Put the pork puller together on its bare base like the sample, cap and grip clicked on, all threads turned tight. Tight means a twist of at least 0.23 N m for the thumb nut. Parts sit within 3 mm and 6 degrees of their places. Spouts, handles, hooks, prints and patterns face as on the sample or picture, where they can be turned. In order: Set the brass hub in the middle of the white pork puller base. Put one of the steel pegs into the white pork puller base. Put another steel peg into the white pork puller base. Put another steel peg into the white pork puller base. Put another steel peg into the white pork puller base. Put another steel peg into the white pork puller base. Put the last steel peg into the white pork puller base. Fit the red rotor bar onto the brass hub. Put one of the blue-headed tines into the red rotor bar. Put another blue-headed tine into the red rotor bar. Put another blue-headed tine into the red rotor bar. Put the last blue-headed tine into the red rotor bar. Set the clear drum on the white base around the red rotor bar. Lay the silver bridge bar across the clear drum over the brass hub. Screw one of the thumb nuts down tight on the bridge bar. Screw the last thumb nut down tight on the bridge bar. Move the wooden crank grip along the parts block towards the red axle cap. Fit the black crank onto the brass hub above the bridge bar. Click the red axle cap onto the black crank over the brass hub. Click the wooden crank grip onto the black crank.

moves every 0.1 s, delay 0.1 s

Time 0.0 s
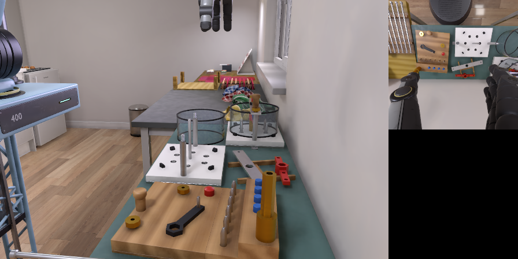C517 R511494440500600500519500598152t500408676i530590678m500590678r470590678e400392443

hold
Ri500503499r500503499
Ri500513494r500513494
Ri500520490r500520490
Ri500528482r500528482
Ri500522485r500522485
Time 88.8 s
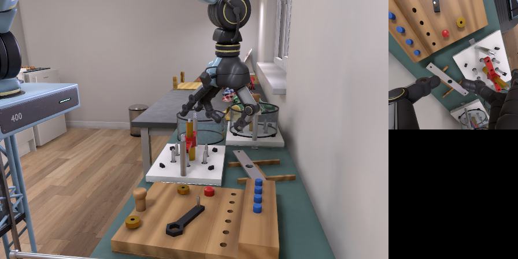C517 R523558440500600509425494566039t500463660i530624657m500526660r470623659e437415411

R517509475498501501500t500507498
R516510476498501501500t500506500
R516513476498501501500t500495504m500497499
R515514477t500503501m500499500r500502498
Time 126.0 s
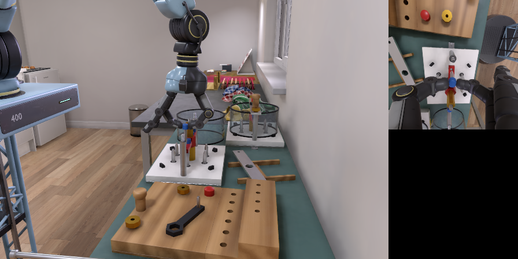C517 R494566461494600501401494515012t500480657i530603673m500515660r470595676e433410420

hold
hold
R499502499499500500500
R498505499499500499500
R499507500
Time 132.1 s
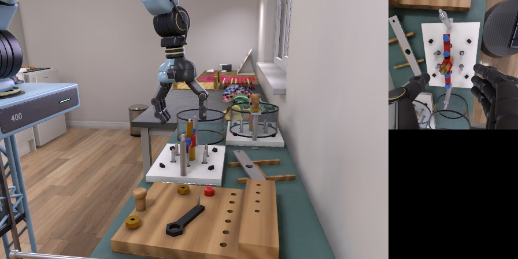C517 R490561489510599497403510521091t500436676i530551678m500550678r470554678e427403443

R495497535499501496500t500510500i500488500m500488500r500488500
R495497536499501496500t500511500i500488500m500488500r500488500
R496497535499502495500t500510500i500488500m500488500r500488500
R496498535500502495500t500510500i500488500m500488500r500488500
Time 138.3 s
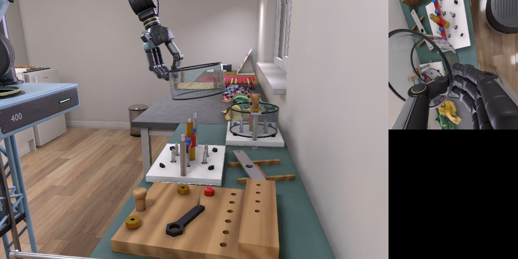C517 R479533529535592484418539541000t500488675i530507676m500511679r470506676e403394469

R493497440499506500500
R494502447499506500500t500515493m500486494
R495505455499505500500
R496507464499504500500
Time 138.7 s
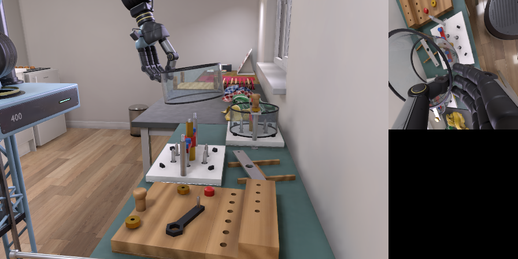C517 R476534506534592481421539548000t500488675i530507676m500511678r470506676e392390461

R497509470499503500500
R498511477499503500500
R498512484
R499513491
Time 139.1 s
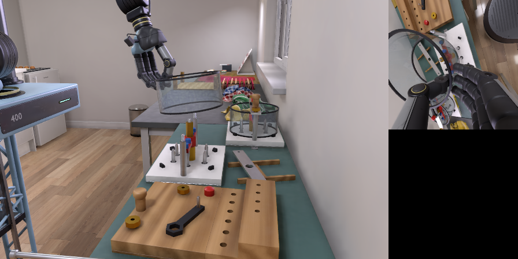C517 R476538495533592479423539551000t500488675i530507676m500511678r470506676e392390460

R499514497
R500515500
R500514500
R499513500
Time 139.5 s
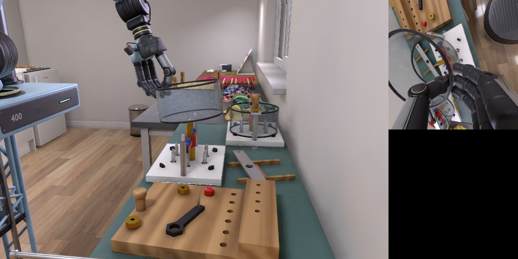C517 R475545494533592479423539551000t500488675i530507676m500511678r470506676e397391461

R499510500
R500505500
hold
hold
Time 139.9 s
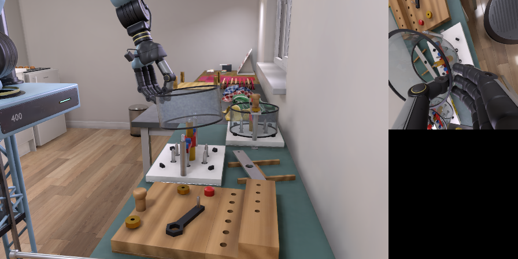C517 R475548494533592479423539551000t500488675i530507676m500511678r470506676e400392463

hold
hold
R500504499501500502500
R501508499503500504500
R503510499505500507500
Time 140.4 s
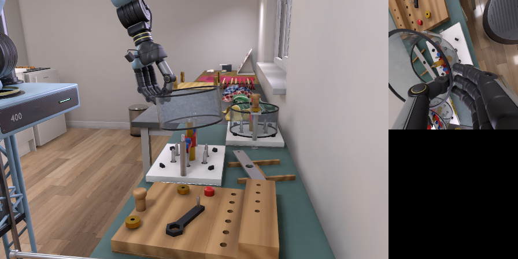C517 R476550494530594481422535551000t500488675i530507676m500511678r470506676e402393462

R503511500506500509500
R503514500504500507500
R502518500502500504500m500485493
R500523500
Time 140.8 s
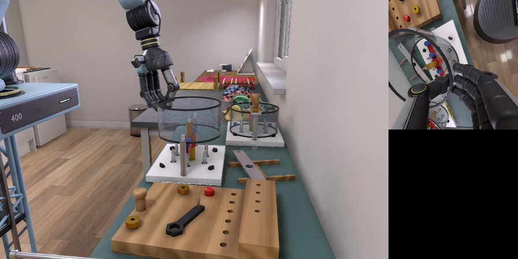C517 R476557494520597487419524553000t500488675i530507676m500511678r470506676e410395460

R499527500501500500500
R499529500
R499528500
R499523500
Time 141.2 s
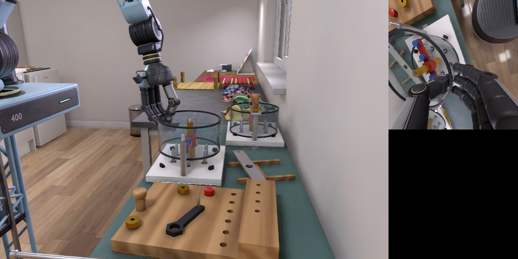C517 R476569494519597487419523553000t500488675i530507676m500511678r470506676e421401465

R499517500t500514494
R500512500
R500509500
R500505500
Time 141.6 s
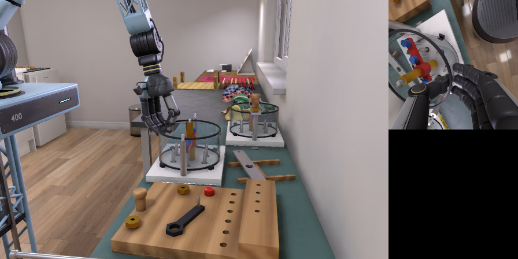C517 R476576494519597487419523553000t500488675i530507676m500510678r470506676e426404470

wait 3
R500500500t500511495i500495498m500489495r500496498
Rt500504499i500498500m500496499r500499500
Rt500499500i500501500m500501500r500501500
hold
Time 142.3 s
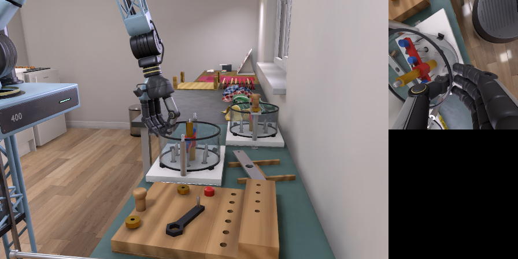C517 R476576494520597487419523553002t500487675i530507677m500512679r470507677e426404470

Rt500499500i500501500m500501500r500501500
Ri500501500m500501500r500501500
Rt500497500i500504500m500503500r500503500
R500499500t500492499i500510500m500508499r500509500
R500494500t500487500i500513501m500511499r500513501
R500487500t500498500i500503501m500501499r500505501
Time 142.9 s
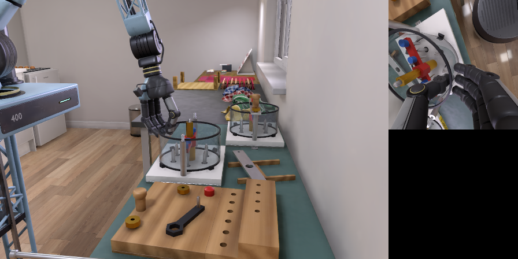C517 R476576494520597487419523553010t500482675i530513676m500516678r470512676e425403470

R500479499t500498501i500503501m500501500r500504501
R502474499500499501500t500497501i500504501m500502501r500505501
R508472496501495502500t500492501i500509501m500507501r500509501e481489482
R515473493501492502500t500489500i500511500m500510500r500511500
